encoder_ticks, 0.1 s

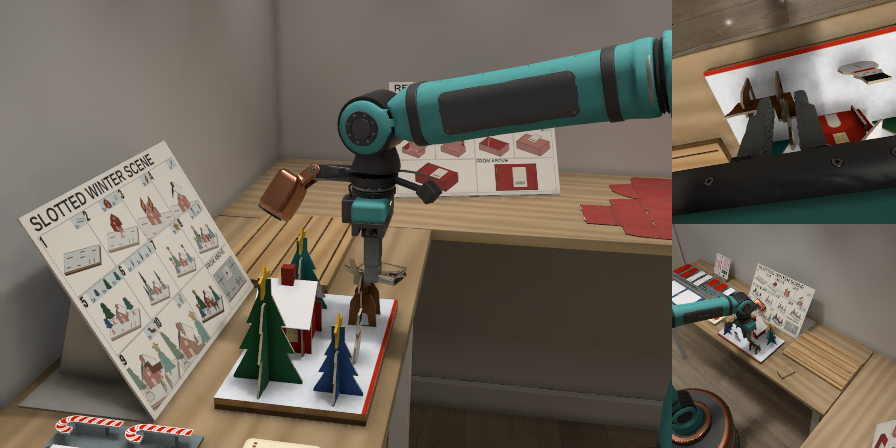R joints 1 -15 118 0 77 -16, 496 -10 117, -1 0 -100, -25 97 0, 22. Base. Camera 104 933 548, 41 -85 -33, -90 -43 0
2062,1879,3396,2047,2920,1869,22,0,0,2048

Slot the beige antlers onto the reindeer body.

2063,1878,3390,2047,2927,1869,22,0,0,2048
